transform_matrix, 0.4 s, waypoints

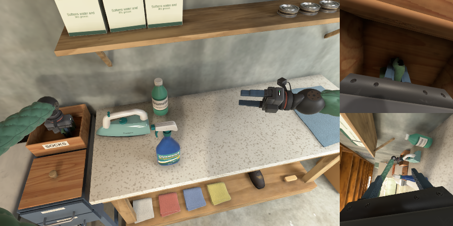R 612 -91 316, 36 92 -14, 36 -28 -89, 80. L 778 709 7, 1 0 -100, -9 100 0, 10. Base. Camera 124 222 804, 68 -6 -73, -11 -99 -2
right matrix: 0.862 0.356 0.361 0.612 -0.272 -0.277 0.922 -0.091 0.427 -0.893 -0.142 0.316; gripper: 0.080
left matrix: -0.996 -0.086 0.006 0.778 -0.086 0.996 -0.004 0.709 -0.006 -0.004 -1.000 0.007; gripper: 0.010
base: 0.000 0.000 0.000

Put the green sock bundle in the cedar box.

right matrix: 0.862 0.355 0.361 0.612 -0.272 -0.277 0.922 -0.091 0.427 -0.893 -0.142 0.316
left matrix: -0.996 -0.085 0.004 0.778 -0.085 0.996 -0.005 0.709 -0.004 -0.006 -1.000 0.011; gripper: 0.078
